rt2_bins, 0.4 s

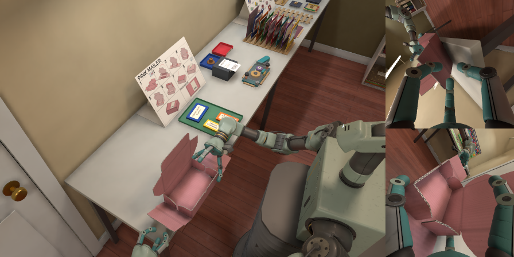R 499 -75 76, 16 96 -24, 87 -2 48, 142, tips 0 -88 143, 75 43 144, -82 48 139. L 544 249 52, 0 -91 -42, 0 42 -91, 34, tips 0 25 146, 21 -13 147, -22 -12 147. Base. Camera 270 568 1105, 26 -61 -75, -92 -39 0

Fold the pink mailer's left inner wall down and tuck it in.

0 128 128 128 128 128 128 0 128 128 128 128 128 128 128 128 128 130 103 131 127 128 112 193 128 128 128 128 128 128 128 128 128 128 128 128
